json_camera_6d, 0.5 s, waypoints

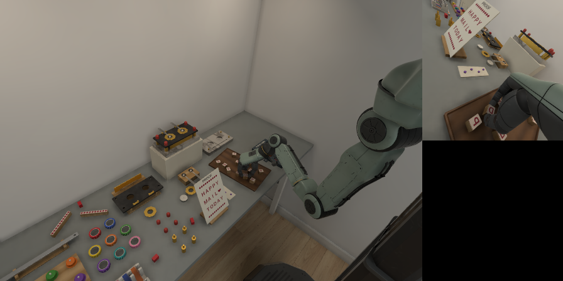R 188 186 1235, -5 79 61, -99 -11 6, 9, tips 20 35 148, 21 74 149, 8 53 88, -13 49 78. Base. Camera 931, 5 -79 -62
{"arm": {"position": [0.188, 0.186, 1.235], "rotation": [-0.112, 0.606, -0.787, -0.992, -0.111, 0.056], "gripper": 0.009, "thumb": [0.020, 0.035, 0.148], "index": [0.021, 0.074, 0.149], "middle": [0.008, 0.053, 0.088], "ring": [-0.013, 0.049, 0.078]}, "base": [0.000, 0.000, 0.000]}

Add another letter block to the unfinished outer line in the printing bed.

{"arm": {"position": [0.230, 0.105, 1.211], "rotation": [-0.211, 0.593, -0.777, -0.977, -0.159, 0.144], "gripper": 0.000, "thumb": [0.021, 0.049, 0.145], "index": [0.022, 0.062, 0.147], "middle": [0.008, 0.053, 0.080], "ring": [-0.013, 0.050, 0.071]}, "base": [0.000, 0.000, 0.000]}
